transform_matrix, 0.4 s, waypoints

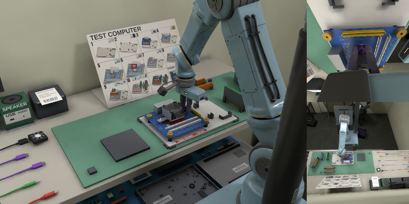R 469 -29 66, 0 0 -100, -99 -14 0, 17. Base. Camera -257 564 625, 73 -46 -50, -55 -84 -2
matrix: 0.139 -0.990 0.003 0.469 -0.990 -0.139 0.000 -0.029 0.000 -0.003 -1.000 0.066; gripper: 0.017
base: 0.000 0.000 0.000

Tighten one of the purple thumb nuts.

matrix: -0.165 -0.986 0.003 0.469 -0.986 0.165 -0.001 -0.031 0.000 -0.003 -1.000 0.066; gripper: 0.007
